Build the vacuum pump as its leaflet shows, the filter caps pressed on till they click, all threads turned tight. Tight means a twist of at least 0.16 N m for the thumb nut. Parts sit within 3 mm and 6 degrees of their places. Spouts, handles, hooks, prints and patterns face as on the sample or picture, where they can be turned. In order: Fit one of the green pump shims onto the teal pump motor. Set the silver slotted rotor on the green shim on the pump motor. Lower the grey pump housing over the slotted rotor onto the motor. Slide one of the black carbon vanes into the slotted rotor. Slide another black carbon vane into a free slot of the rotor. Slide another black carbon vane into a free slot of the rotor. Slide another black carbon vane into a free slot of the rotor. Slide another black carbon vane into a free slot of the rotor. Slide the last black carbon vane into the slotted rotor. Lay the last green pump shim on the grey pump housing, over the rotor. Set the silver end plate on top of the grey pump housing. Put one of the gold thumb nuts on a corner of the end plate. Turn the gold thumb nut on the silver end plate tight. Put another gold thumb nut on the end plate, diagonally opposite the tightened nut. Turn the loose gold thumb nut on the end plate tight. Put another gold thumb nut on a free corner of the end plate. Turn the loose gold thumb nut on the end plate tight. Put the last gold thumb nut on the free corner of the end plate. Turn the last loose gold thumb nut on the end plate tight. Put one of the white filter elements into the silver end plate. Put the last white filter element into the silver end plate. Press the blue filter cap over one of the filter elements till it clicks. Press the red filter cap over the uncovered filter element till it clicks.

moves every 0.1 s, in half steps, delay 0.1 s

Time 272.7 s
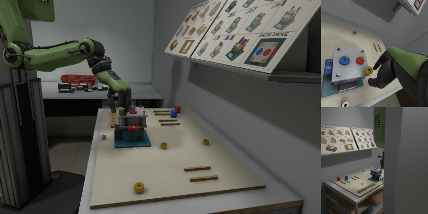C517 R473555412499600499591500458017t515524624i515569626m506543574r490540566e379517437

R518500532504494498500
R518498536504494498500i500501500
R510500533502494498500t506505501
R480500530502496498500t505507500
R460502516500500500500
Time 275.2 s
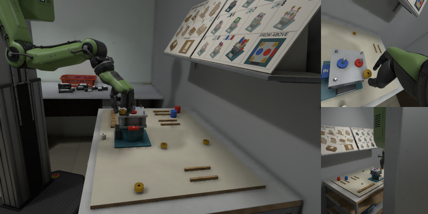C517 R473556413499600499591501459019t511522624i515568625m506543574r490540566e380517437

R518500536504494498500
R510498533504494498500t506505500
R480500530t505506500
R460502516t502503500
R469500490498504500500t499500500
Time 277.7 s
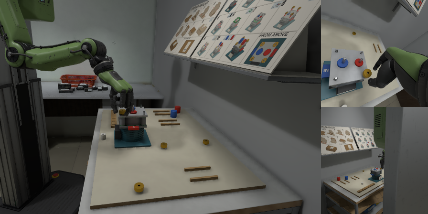C517 R473555413499600499591500459018t511523624i515569625m506543574r490540566e379517437

R514500536504494498500i500501500
R516500534504494498500t506503500
R497500528502496498500t507506500
R470500517t505506499
R461502488498504500500t501502500
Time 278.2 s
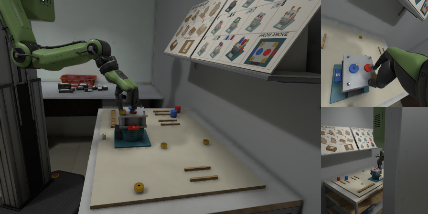C517 R472555420500600501593500462017t517525624i515569625m506543574r490540566e378518441

R468498460496508500500t499500500
R474498463496508502500t498499500
R480502478498506502500i500495500
R510500485i500498500
R539498492500500500500
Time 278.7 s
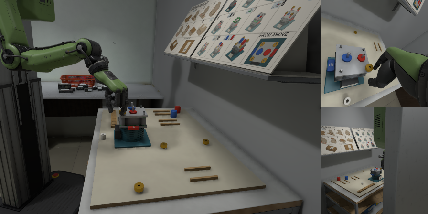C517 R467555412500600498590500457017t515525624i515569626m506543574r490540566e374519437

R542500517502494500500
R531502542504490498500
R524498539504492498500
R519498524t505504500
R492500515t504504500
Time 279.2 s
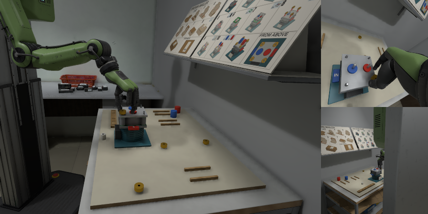C517 R476555419500600501593500462018t514523624i515569625m506543574r490540566e382516441

R463502508t501502500
R456502481498506500500t499500500
R467498458496510500500
R476500463496508502500
R480502478
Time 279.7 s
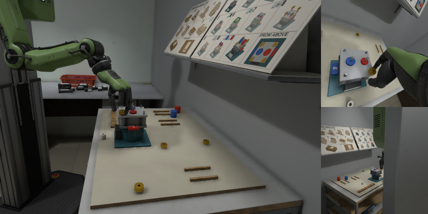C517 R467555414500600499591500458018t515525624i515571626m506543574r490540566e374519438

R508500483
R539498490
R544498517502494500500
R533500542504490498500
R524500539504492498500t502500500
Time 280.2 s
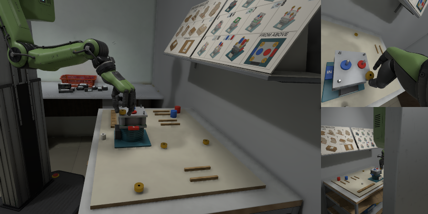C517 R474555417500600500592500461022t508520624i515570625m506543574r490540566e380517439

R517498528t508504500
R492498517t509506500
R463502508t503503500
R458502481498506500500t499500500
R469498458496510500500
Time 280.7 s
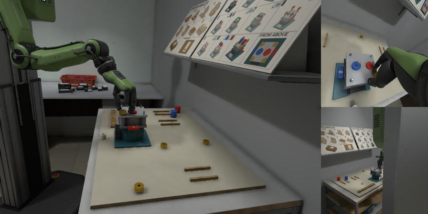C517 R470555419500600501592500461017t516525624i516570626m506543574r490540566e376519440

R474500463496508502500
R477502473
R506500481498502502500i499496499
R540498488500500500500
R546500517502494498500i500499500
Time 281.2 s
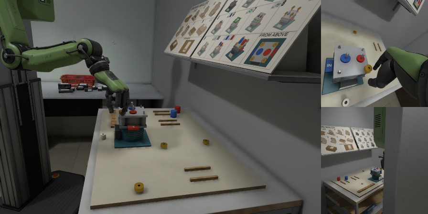C517 R471555412500600499591500458017t515524624i515569625m506543574r490540566e377518437

R535500542504490498500
R526498539504492498500t502501500
R517498526504496498500t507505500
R492498519t510507500
R463500510500502500500t505505500
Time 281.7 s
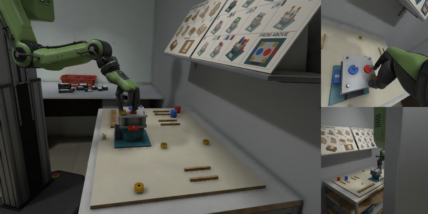C517 R475555420500600501593500463017t515524624i515569625m506543574r490540566e380517441

R456502483498506502500t500501500
R467500458496508502500t498499500
R474500461496508502500i499499500
R477502475i498496499
R504502498500500500500i499496499
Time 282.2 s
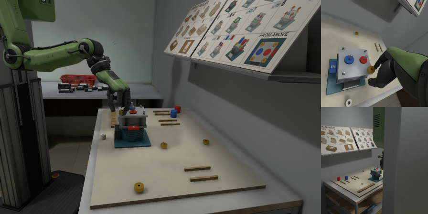C517 R466556414499600499591500457018t515524624i515570626m506543574r490540566e373519437

R534498516502494498500i500498500
R532498518
R515500508
hold
Ri500500499
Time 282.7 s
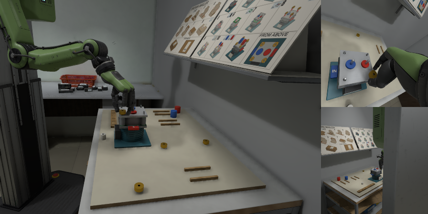C517 R472556416500600500592500460017t515524624i515569626m506543574r490540566e377518439

Ri500500499
R500500502i500501500
Ri500500501
R500500502
hold
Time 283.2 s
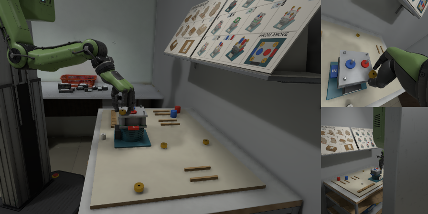C517 R471555416500600500592500460017t515524624i515570626m506543574r490540566e377518439

hold
hold
hold
R502502502492488503500
R502504504485474506500
R502502504481470506500
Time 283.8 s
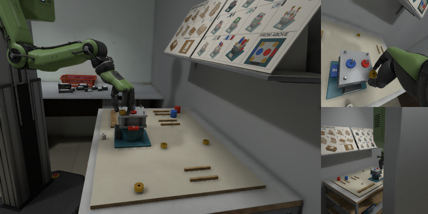C517 R471556416499600496594500466017t515524624i515569626m506543574r490540566e378518440

R500500504481470506500
R500500504479470504500
R500500504480470502500
R500502504480470502500
R500502504480472502500
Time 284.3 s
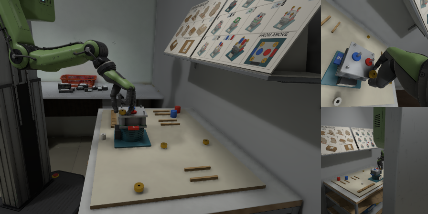C517 R471556416499597476600500494017t515524624i515569626m506543574r490540566e377519442

R498500504482476500500
R498500504484480498500
R500502504490488499500
R500500502
hold
